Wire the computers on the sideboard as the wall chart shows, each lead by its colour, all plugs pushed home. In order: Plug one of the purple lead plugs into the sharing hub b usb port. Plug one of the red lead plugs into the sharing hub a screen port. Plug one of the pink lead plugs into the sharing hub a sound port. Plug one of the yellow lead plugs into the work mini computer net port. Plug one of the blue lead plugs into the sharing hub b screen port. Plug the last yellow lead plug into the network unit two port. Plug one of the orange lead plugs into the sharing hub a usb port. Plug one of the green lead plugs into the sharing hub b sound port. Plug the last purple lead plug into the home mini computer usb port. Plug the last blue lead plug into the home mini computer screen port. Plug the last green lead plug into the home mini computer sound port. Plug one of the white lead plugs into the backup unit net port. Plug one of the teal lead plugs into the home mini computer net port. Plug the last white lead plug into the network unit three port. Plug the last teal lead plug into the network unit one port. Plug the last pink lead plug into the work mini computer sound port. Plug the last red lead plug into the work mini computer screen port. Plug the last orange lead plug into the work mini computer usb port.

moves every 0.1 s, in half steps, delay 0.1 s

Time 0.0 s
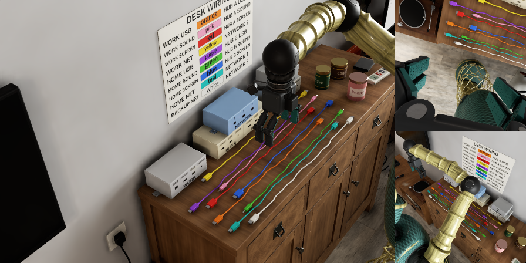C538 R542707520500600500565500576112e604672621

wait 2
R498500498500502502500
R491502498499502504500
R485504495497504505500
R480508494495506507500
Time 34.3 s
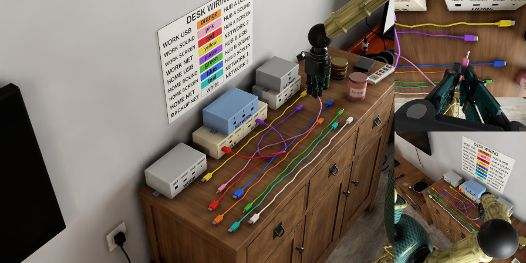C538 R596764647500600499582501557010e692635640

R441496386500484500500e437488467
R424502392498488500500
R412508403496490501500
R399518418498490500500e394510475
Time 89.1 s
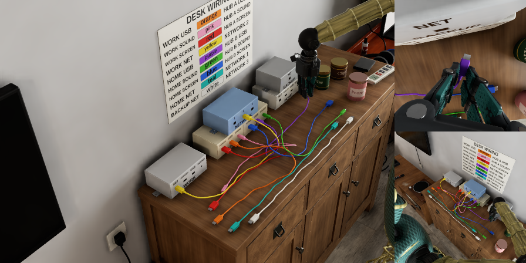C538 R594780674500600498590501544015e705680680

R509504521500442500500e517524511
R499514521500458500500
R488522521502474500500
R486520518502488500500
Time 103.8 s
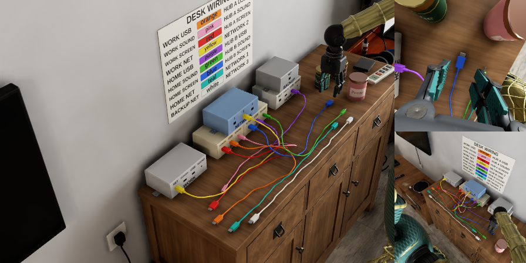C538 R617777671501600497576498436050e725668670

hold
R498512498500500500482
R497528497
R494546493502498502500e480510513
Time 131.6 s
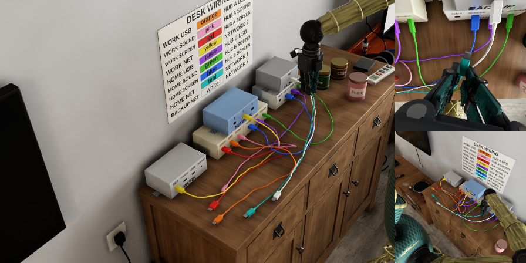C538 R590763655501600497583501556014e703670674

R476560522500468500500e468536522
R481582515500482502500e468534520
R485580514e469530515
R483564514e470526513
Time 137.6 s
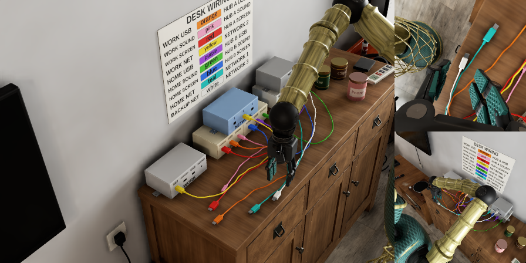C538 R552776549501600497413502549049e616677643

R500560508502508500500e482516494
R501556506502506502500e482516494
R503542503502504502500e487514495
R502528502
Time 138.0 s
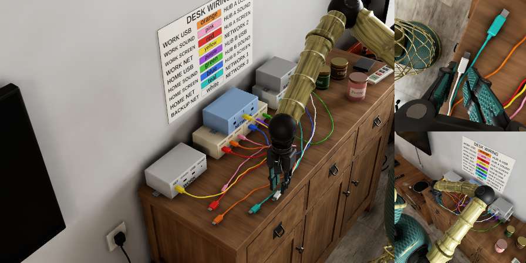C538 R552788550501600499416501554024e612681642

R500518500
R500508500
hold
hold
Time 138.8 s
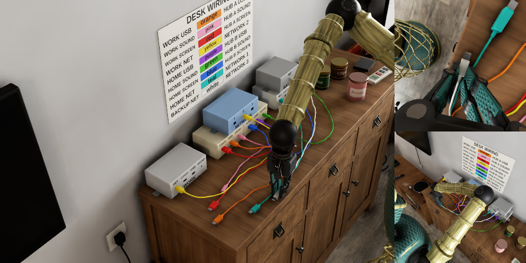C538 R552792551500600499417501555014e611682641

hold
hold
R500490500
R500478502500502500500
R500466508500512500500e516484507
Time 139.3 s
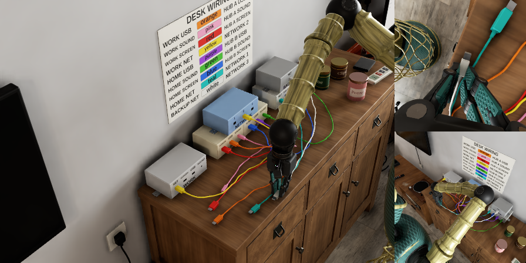C538 R552791551500600499417501556014e611682641

R496458519500524498500e525478511
R492456535500542498500e533470511
R488458546500556500500e537466510
R487462552500566500500e541462509
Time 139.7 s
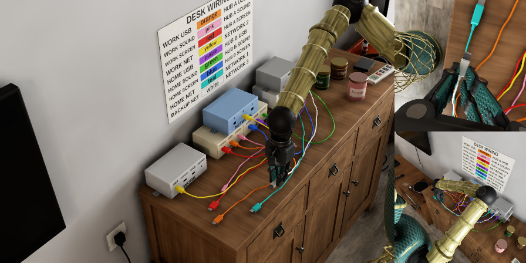C538 R551782556501600499433501574014e617677643

R486466555500570498500e540462505
R486466555502572498500e537462502
R486466556502572500500e537462500
R484466557502572500500e536462498
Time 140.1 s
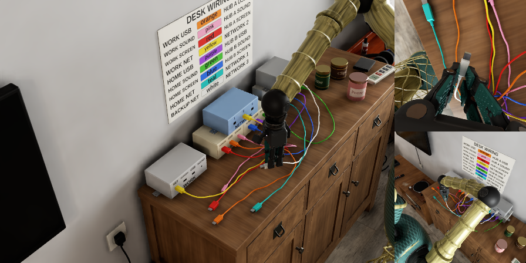C538 R548775568501600499480502598014e625669645

R487466558500570500500e536464496
R490466564500566498500e539466501
R496468573500558498500e543472507
R508472588502546500500e554482521
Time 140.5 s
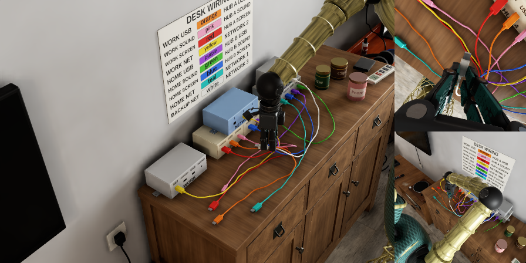C538 R545767582501600498531502595014e634661645

R517476603502536500500e563490535
R524478614500528500500e569496542
R527480619500524500500e571500543
R524490614502520498500e561508542
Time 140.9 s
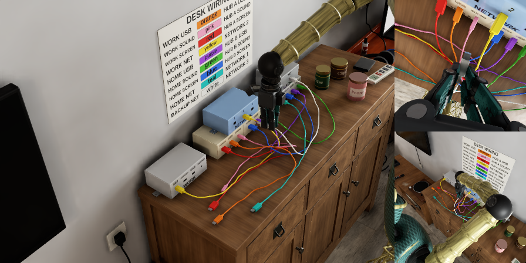C538 R549762605501600497554502584014e647658652

R517502601502516498500e544512533
R503516577502510500500e522516524
R492524553502506500500
R487522532
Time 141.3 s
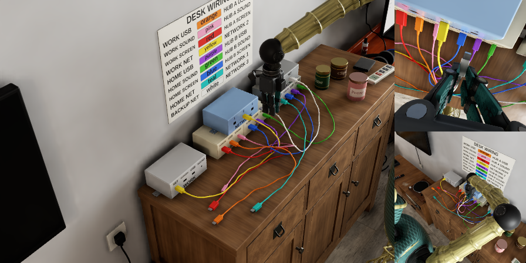C538 R552764625501600497563502577014e658661660

R489516515
R493506504
hold
hold
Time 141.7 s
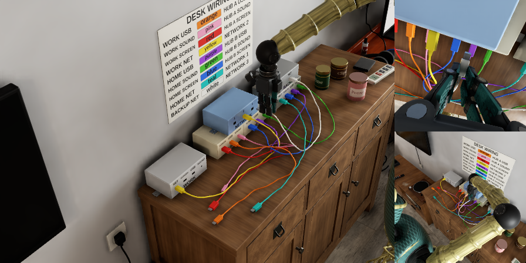C538 R550767628501600498564501577014e656663661

hold
R487504499500502502500
R477508497502504502500
R480508501
R486504503
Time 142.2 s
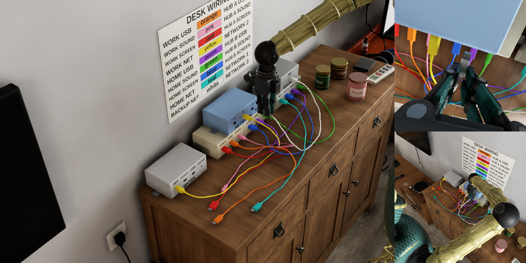C538 R547767628501600498565501576014e653664660

R490500509
R490500510e495510507
R488500509
R486502511
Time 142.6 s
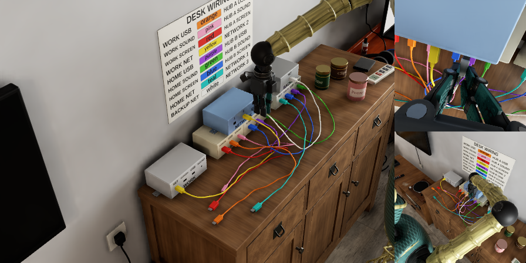C538 R545768629501600499565501576014e651665660

R486502511
R484502512500500502500
R484502512
hold
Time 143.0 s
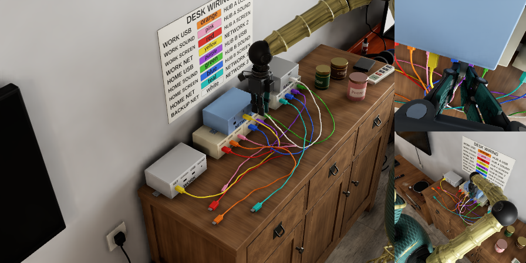C538 R543768631501600499565501576014e650666660

hold
R497502503
R502502498500500502510
R503502497
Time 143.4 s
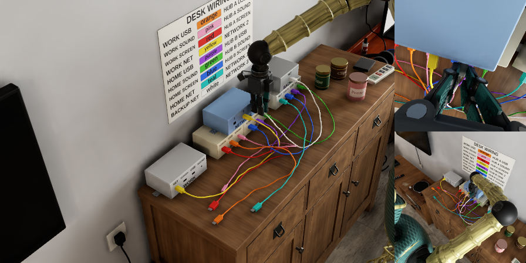C538 R543768631501600498565501576014e650666660

hold
hold
R500496498
R502490498
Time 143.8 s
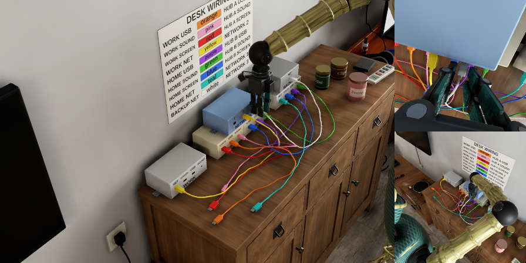C538 R543768630500600498565501576024e651665660

R503480495
R511468483500496500500e514490497
R517462465500492498500e518486496
R517470439500480498500e506484488
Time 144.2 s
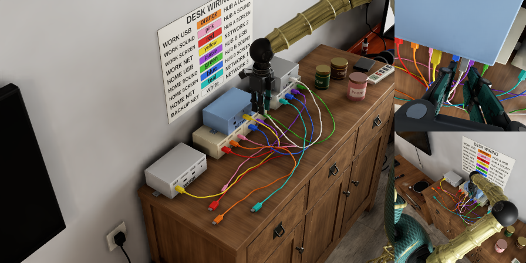C538 R544764629500600498564501577024e652664659

R509484414500468500500e488488484
R498502394500454500500e467498481
R488514384498446500500e448508477
R481522379498442500500e435514474
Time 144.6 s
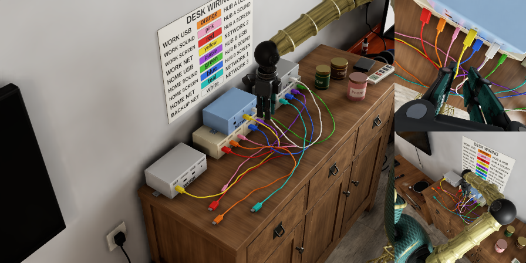C538 R546760611501600499545501589024e650661656

R480524377498442500526e430518471
R481522379498442500500e429520469
R483522379498442500500e427524465
R483524379498442502500e426526462
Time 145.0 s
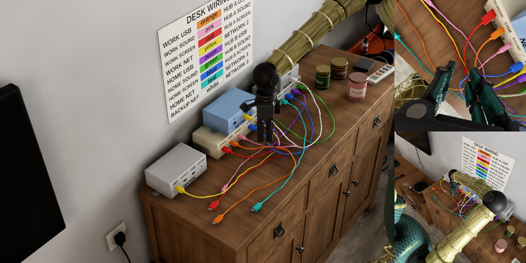C538 R542765585501600498502502600040e635664649

R481526379498444502500e425530458
R481526381498444500500e423532452
R483526381498444500500e424534447
R483524389496446501500e431532448
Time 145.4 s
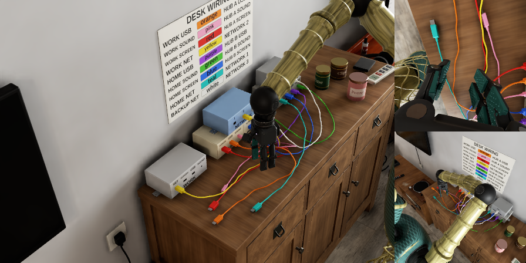C538 R538770559501600498460502592050e618670639

R486522401497452503500e440530452
R490516428498466502500e457524465
R496510454498478500500
R498504480498490500500
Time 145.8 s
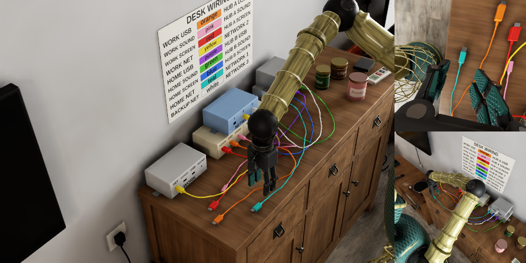C538 R535775538501600498431502572050e605677628

hold
hold
hold
hold
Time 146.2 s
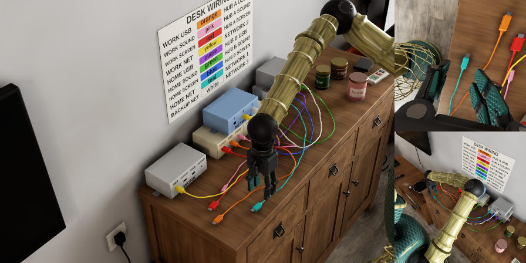C538 R535775536501600497427503569050e603678627

R500514502500500500477
R499532506502502500500
R500550508502504502500e489516498
R500560510502504502500e485522499
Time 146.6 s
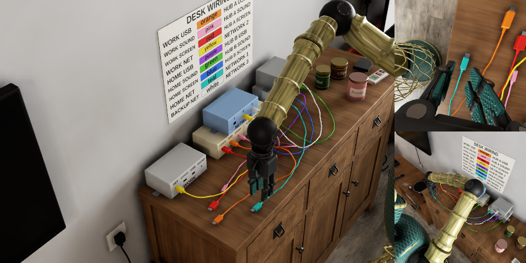C538 R535780536501600498428502569026e602678627

R500554508e485520497
R499542504502500502500e489516496
R500528502
R502518502
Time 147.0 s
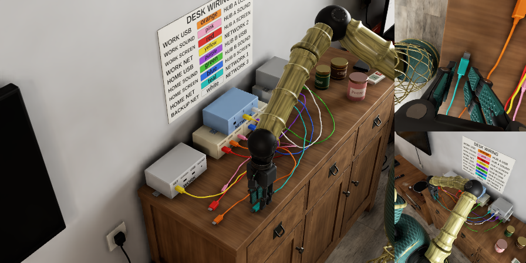C538 R535791538500600499429501570027e599683626

hold
R500502500
hold
R500500500500500500473
hold
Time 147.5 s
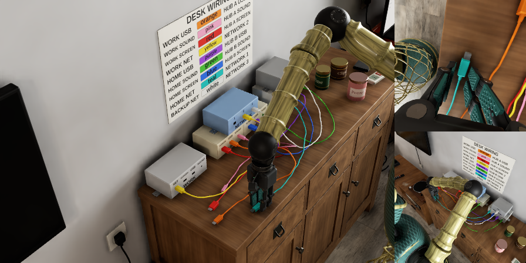C538 R535793538500600499429501570027e599684626

hold
hold
hold
hold
R500488500
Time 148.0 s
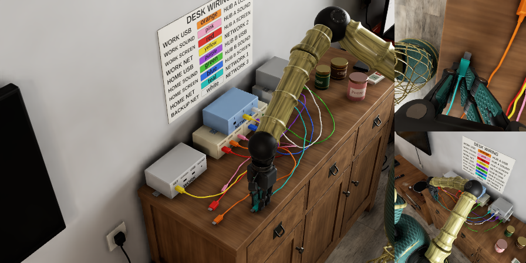C538 R535793538500600499429501570014e599684626

R500476500500502500500
R498464509500512500500
R497456521500526498500e521476512
R490454537500542498500e528472516
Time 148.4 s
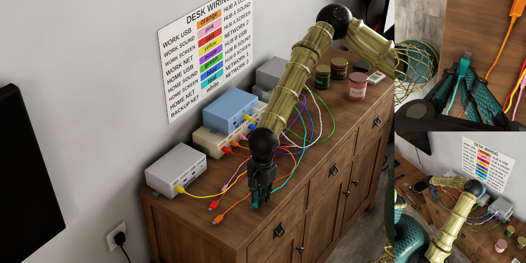C538 R535788539500600499432500573014e601681626

R484456549500556498500e532464513
R482458555500566500500e535462510
R480460558500570500500e534460507
R483462559500572498500e533462503
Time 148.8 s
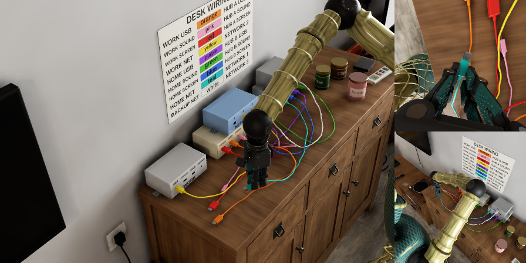C538 R532778549501600499466501594014e608673629

R481460562500572498500e533460501
R483462561502568500500e533464501
R488462564502564500500e534466505
R497466579500556498500
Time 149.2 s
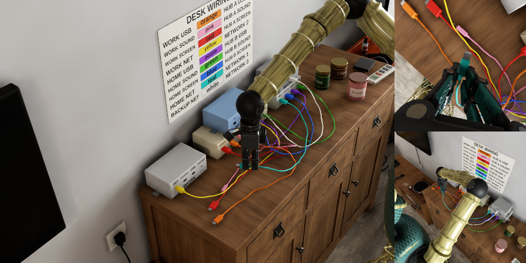C538 R528770562501600498518502598014e615665630

R508468590500546498500
R522474606500536500500e561480542
R532476612502526500500e567486552
R531486608502520500500e561496552
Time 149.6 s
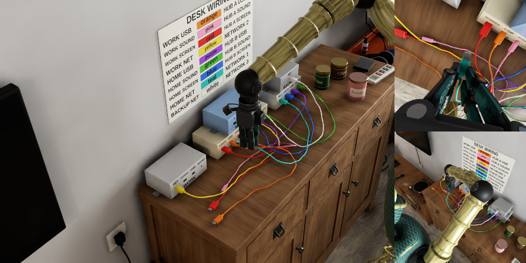C538 R529764581501600498553501585014e626660636

R522500598502516498500
R507516574500510498500
R493524551500506500500
R489522531
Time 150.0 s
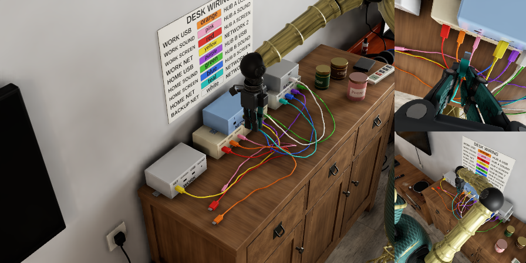C538 R534763602501600497563501578014e636660646

R489514515
R493506504
hold
hold
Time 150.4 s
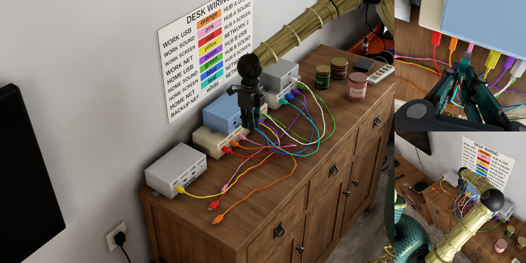C538 R532767607501600497564501577014e635662647

hold
R488506501502502500500
R476512501504504501500e478508493
R478510501e483508496
